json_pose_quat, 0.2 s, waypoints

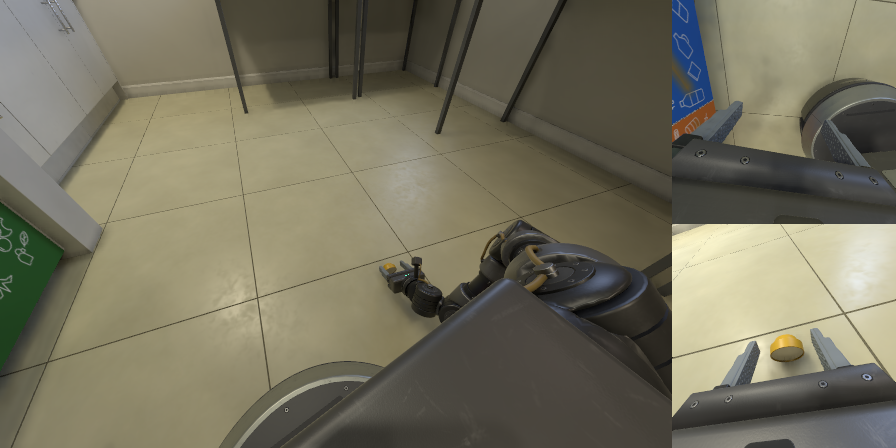R 433 -479 59, 85 -24 -47, -27 -96 0, 72. L 350 330 533, 0 0 -100, -34 -94 0, 110. Base. Head -32 46. Camera 118 -43 797, 59 -37 -72, -53 -85 0
{"right": {"position": [0.433, -0.479, 0.059], "rotation": [0.070, 0.849, -0.116, 0.511], "gripper": 0.072}, "left": {"position": [0.350, 0.330, 0.533], "rotation": [0.002, 0.985, -0.174, 0.000], "gripper": 0.110}, "base": [0.000, 0.000, 0.000], "head": [-0.557, 0.803]}

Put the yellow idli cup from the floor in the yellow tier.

{"right": {"position": [0.433, -0.478, 0.041], "rotation": [0.071, 0.850, -0.118, 0.509]}}
